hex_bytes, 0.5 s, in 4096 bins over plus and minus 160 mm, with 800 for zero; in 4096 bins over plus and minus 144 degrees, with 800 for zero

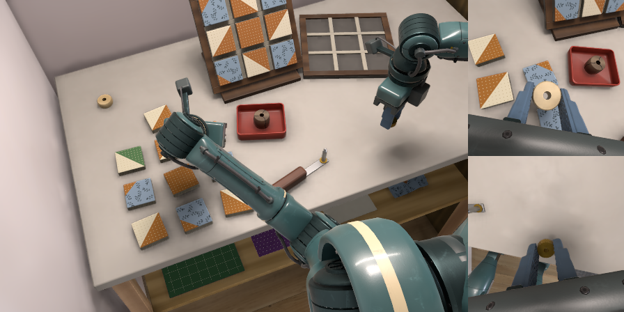R 277 744 612, 0 100 0, 68 0 74, 23. L -103 751 599, 10 76 64, 99 1 -16, 35. Base. Camera 837, -5 81 58, 100 6 0

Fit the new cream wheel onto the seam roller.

800800800800800800FFF863DCB83A7587D68E1FFF800800800
